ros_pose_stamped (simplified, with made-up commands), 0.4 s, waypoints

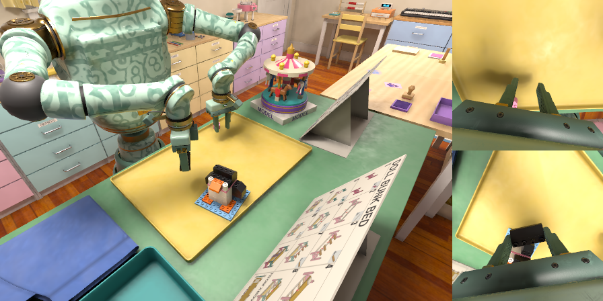R 488 -72 129, -1 1 -100, -76 65 2, 63. L 380 193 68, 0 -1 -100, -26 -96 1, 39. Base. Camera 963 -385 598, -55 56 -62, 72 69 -1
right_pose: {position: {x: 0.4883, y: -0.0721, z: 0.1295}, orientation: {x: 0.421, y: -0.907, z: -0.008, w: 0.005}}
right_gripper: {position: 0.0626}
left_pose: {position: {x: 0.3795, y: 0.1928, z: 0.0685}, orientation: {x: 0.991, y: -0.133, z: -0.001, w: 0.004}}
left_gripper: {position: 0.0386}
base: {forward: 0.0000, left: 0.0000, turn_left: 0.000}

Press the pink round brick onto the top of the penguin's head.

right_pose: {position: {x: 0.5665, y: -0.0596, z: 0.1658}, orientation: {x: 0.674, y: -0.739, z: -0.006, w: -0.002}}
right_gripper: {position: 0.0526}
left_pose: {position: {x: 0.3155, y: 0.2305, z: 0.0536}, orientation: {x: 0.988, y: 0.157, z: -0.002, w: 0.002}}
base: {forward: 0.0001, left: 0.0001, turn_left: 0.000}
